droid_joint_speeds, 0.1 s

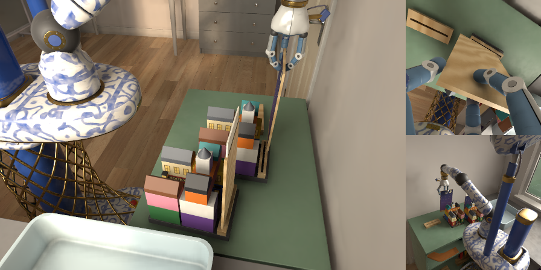R joints -22 49 -43 62 32 80 82, 637 6 308, -1 0 -100, -15 -99 0, 27, tips 0 -47 146, 8 4 147, -8 4 146. Torso joints 585. Base. Camera 487 -688 649, -7 76 -65, 100 7 -1

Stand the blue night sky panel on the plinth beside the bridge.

[0.03, -0.07, -0.02, 0.41, -0.02, -0.30, -0.22, 0.83, 0.000, 0.000, 0.000, 0.000, 0.000, 0.000, 0.000, 0.000, 0.000, 0.001, 0.000, 0.000, 0.00]
